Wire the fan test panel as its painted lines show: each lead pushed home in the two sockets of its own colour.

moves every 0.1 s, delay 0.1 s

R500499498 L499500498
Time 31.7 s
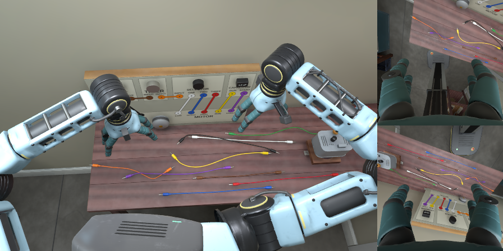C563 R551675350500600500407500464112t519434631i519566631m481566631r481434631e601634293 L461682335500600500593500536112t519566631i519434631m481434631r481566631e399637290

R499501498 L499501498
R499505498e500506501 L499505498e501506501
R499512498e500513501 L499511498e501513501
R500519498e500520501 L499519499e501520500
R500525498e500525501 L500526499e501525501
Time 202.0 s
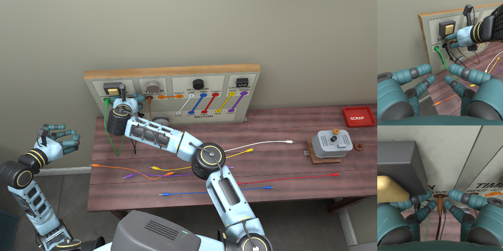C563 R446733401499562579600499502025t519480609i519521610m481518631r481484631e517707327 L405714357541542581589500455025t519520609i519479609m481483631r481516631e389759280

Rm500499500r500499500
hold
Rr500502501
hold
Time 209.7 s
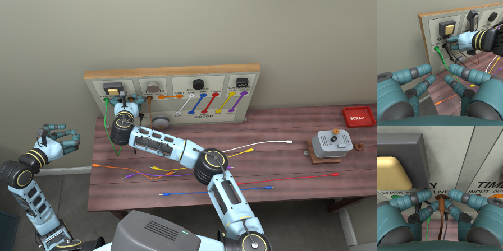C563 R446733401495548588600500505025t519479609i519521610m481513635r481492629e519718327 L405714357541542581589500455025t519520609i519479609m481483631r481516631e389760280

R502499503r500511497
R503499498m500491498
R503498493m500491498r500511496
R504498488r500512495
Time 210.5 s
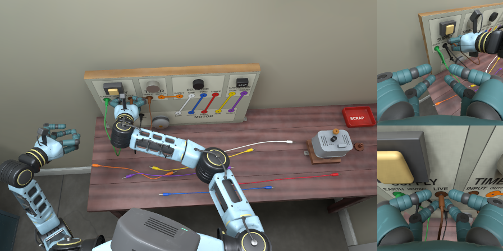C563 R446733399495547588600500505025t519479609i519521610m481513637r481492631e521720327 L405715358541542581589500455025t519520609i519479609m481483631r481516631e389760280

hold
hold
Rm500507499r500492500
Rr500493499
Rm500507499r500493499
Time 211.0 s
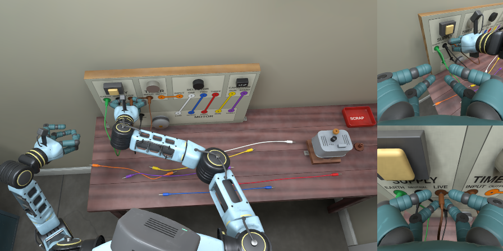C563 R446733398495547588600500505025t519479609i519521610m481514637r481491632e521720327 L405715357541542581589500455025t519520609i519479609m481483631r481516631e389760279

Rm500507499r500493500
R501500500m500506498r500496500
Rm500502498r500499500
Rm500498498
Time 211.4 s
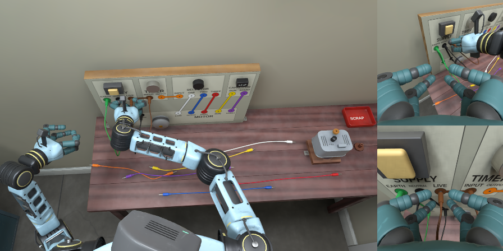C563 R446732397495547588600500505025t519479609i519521610m481523635r481483631e521720327 L405714357541542581589500455025t519520609i519479609m481483631r481516631e389760279

Rm500495497
Rm500495497
Rm500496498
hold
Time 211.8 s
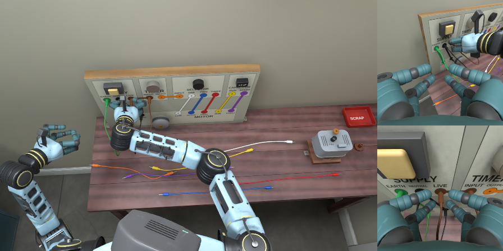C563 R446732397495547588600500505025t519479609i519521610m481519632r481483631e521720327 L405714357541542581589500455025t519520609i519479609m481483631r481516631e389760279

hold
R502498497502500500500
R503497496503500500500e503505499
R503497496503500500500e502508498
Re501506498
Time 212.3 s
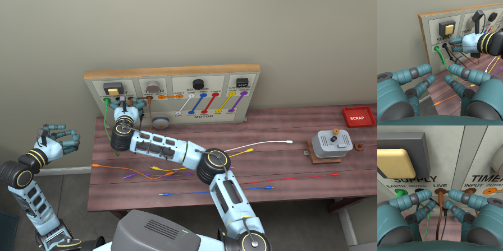C563 R446732397495546589600500505025t519479609i519521610m481518632r481483631e522720327 L405714357541542581589500455025t519520609i519479609m481483631r481516631e389760280

hold
hold
hold
Rm500492499r500508500
Rm500488498r500510499
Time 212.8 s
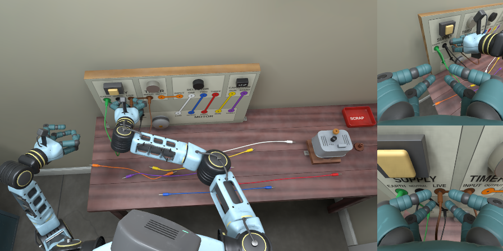C563 R447732396495544589600500505025t519479609i519521610m481518632r481483631e522722327 L405714357541542581589500455025t519520609i519479609m481483631r481516631e389760279

Rm500488498r500511498
hold
Rm500490497r500510497
Rm500486494r500513495
R501499499m500485493r500514494
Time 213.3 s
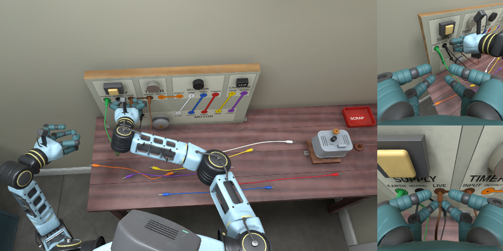C563 R447732396495544589600500505025t519479609i519521610m481509631r481491631e522722327 L405714357541542581589500455025t519520609i519479609m481483631r481516631e389760279

Rm500485493r500515493
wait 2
R501500505
R501500510
R501500515
R501501518m500493497r500507497
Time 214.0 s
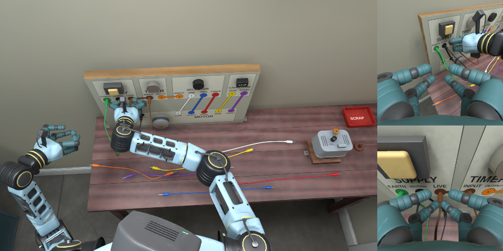C563 R446731396495545589600500505025t519479609i519521610m481508631r481491631e521721327 L405714356541542581589501455025t519520609i519479609m481483631r481516631e389760279

R501502519m500490495r500510495
R502502519m500486493r500513493
Rr500514493
R502502518m500488495r500513494
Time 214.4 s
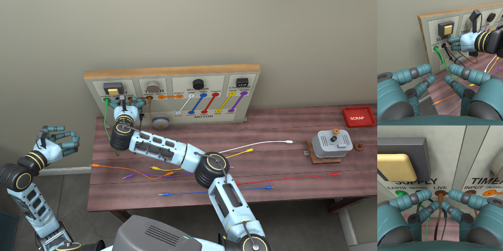C563 R446731398495546589600500506025t519479609i519521610m481509629r481492629e520721326 L405714355541542581589501455025t519520609i519479609m481483631r481516631e389759279

R502501514m500489497r500512496
hold
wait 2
R503501509
R503501503
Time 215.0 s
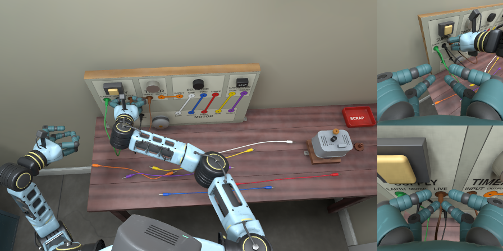C563 R446732398495546589600500506025t519479609i519521610m481510629r481493629e520721326 L405714356541542581589501455025t519520609i519479609m481483631r481516631e389759279

R503501499
R503501496
R503500496m500491498r500506498
Rm500489497r500509497
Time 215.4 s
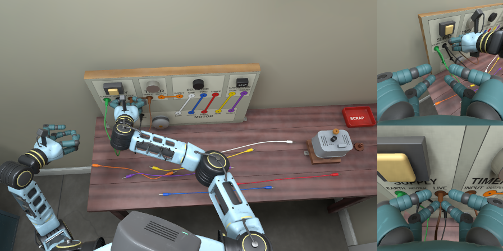C563 R446732398495545589600500505025t519479609i519521610m481509630r481492630e521722327 L405714357541542581589500455025t519520609i519479609m481483631r481516631e389759280

Rm500488496r500512495
Rm500486494r500514494
Rm500485493r500515493
hold
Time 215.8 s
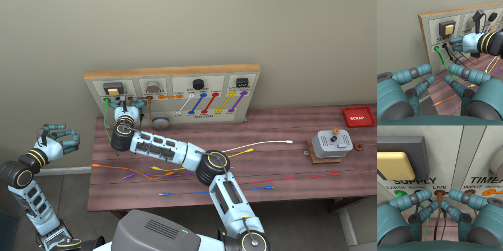C563 R446732397495544589600500505025t519479609i519521610m481508631r481491631e521722327 L405714357541542581589500455025t519520609i519479609m481483631r481516631e389760279

Rm500509500r500492500
Rm500507499r500493499
Rm500507499r500493499
Rm500508500r500493500
Rm500504501r500497501
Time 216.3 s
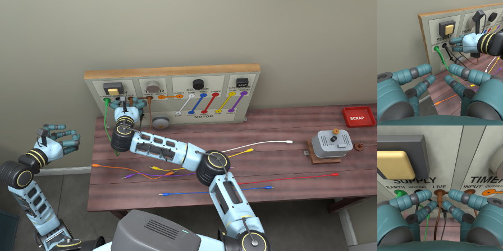C563 R447732397495544589600500505025t519479609i519521610m481514630r481485630e521722327 L405714357541542581589500455025t519520609i519479609m481483631r481516631e389760279

Rm500502501r500499501
Rm500499501
Rm500499500r500501500
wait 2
R504487489500498500500
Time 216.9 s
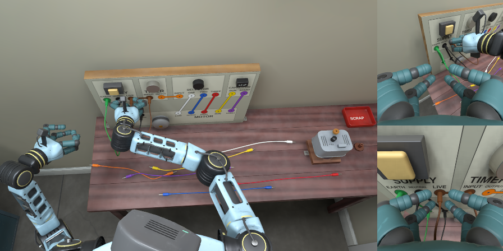C563 R446732397495544589600500505025t519479609i519521610m481517631r481483631e521722327 L405714357541542581589500455025t519520609i519479609m481483631r481516631e389760279

R507475480501496500500e511502503
R515462472501490501500
R523457470500484500500
R533461471500477500500
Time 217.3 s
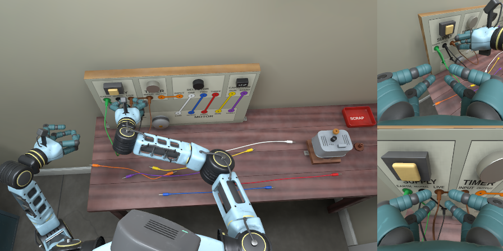C563 R449722390487544589599500514025t519479609i519521610m481517631r481483631e528723328 L405714357541542581589500455025t519520609i519479609m481483631r481516631e389760279

R541470475501471500500
R546485478501467500500
R548498482501465500500e585516487
R548511484501464500500e587515477
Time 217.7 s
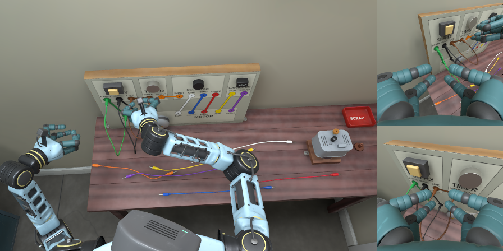C563 R460716383462544581591500542025t519479609i519521610m481517631r481483631e545726329 L405714357541542581589500455025t519520609i519479609m481483631r481516631e389760280

R548521485501464500500
R547530486501464500500
R547536487501464501500
R546541488500465501500
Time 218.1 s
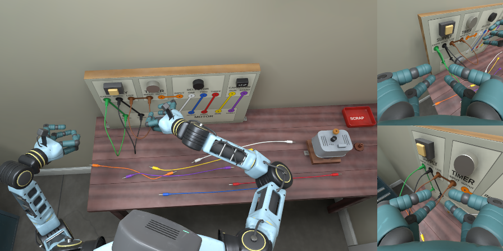C563 R475725378431544557564499577025t519479609i519521610m481517631r481483631e577731317 L405714357541542581589500455025t519520609i519479609m481483631r481516631e389760279

R545545490500467502500
R543547491500469502500
R541548492500470502500
R539550492500470502500
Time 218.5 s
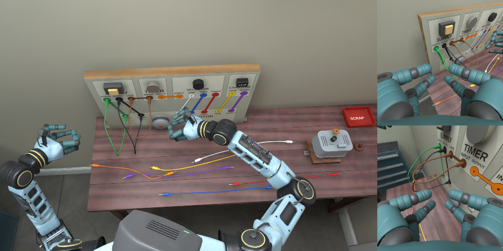C563 R487738374417544533537499593025t519479609i519521610m481517631r481483631e588732308 L405714357541542581589500455025t519520609i519479609m481483631r481516631e389760279

R537552491500470502500
R535553489501470503500
R533554487501470502500
R531555487500471502500
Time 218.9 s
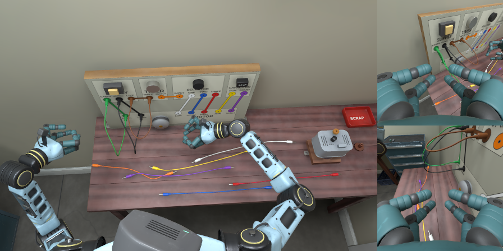C563 R499755371410543505505500600025t519479609i519521610m481517631r481483631e589737303 L405714357541542581589501455025t519520609i519479609m481483631r481516631e389760279

R529556486500471501500
R527558485500472501500
R524558485500474500500
R518550487500479500500
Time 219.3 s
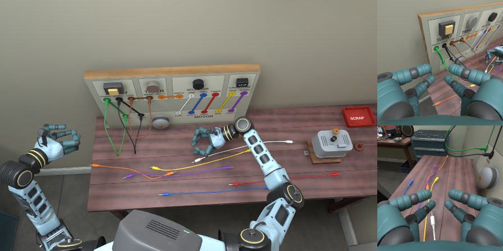C563 R508773367412542477474499597025t519479609i519521610m481517631r481483631e582742306 L405714357540542581589501455025t519520609i519479609m481483631r481516631e389760279

R511538490500486500500
R506525493
R503514496500496499500
hold
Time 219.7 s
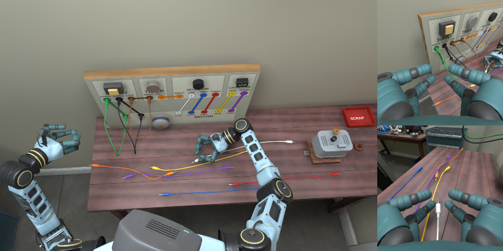C563 R512785364416541464460499592025t519479609i519521610m481517631r481483631e574744310 L405714357540542581589501455025t519520609i519479609m481483631r481516631e389760279

hold
hold
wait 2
R500505498
R500511497499500500500
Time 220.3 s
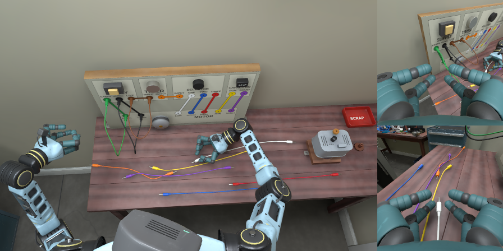C563 R512786363417542463459499591025t519479609i519521610m481517631r481483631e573745311 L405714357541542581589501455025t519520609i519479609m481483631r481516631e389760279

R500515497
R500514498
R500512498
R500508499
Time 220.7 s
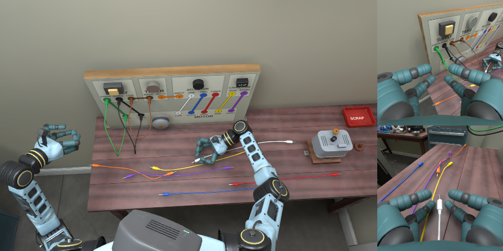C563 R512790363417542462459500591025t519479609i519521610m481517631r481483631e571746311 L405714357541542581589501455025t519520609i519479609m481483631r481516631e389760279

R500505499
R500502499
hold
hold
